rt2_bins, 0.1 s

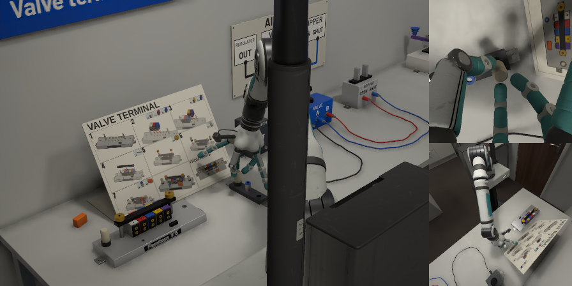R 615 -343 65, 19 15 -97, 35 -93 -8, 28, tips 0 -22 146, 113 -36 129, 13 17 147, -13 18 146, -113 -37 129. Base. Camera -527 703 935, 68 -57 -45, -66 -75 -3

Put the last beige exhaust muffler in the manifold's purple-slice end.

0 128 128 126 128 128 128 225 128 128 128 128 128 128 128 127 128 128 128 128 128 128 128 128 128 128
